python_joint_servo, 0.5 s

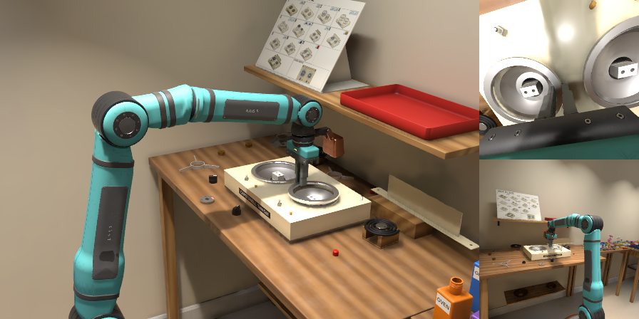R joints 19 6 95 0 79 0, 685 -209 99, 0 0 -100, 33 95 0, 13. Base. Camera -606 -1194 826, 67 64 -38, 69 -72 -1
arm.servo_j([0.323, 0.108, 1.656, 0.002, 1.378, 0.009])
arm.gripper.move(0.013)
base.move(0.000, 0.000, 0.000)

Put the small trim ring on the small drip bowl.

arm.servo_j([0.322, 0.114, 1.671, 0.002, 1.356, 0.009])
arm.gripper.move(0.000)
